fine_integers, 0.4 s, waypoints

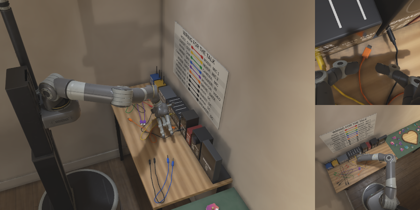R 710 -51 43, 36 -23 -90, -41 -91 7, 32, tips 0 -29 158, 30 125 157, 0 27 160, -30 122 160. Base. Camera 155 -1349 1382, 26 72 -64, 94 -35 -1
70953,-5050,4315,28570,-5865,6089,3226,0,-2902,15766,3034,12465,15653,0,2654,16007,-3034,12186,15954,0,0,0

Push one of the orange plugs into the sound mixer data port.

73420,-6263,1626,28537,-5702,6064,3230,0,-2901,15774,3034,12470,15647,0,2667,15998,-3034,12570,15573,1,-1,-3
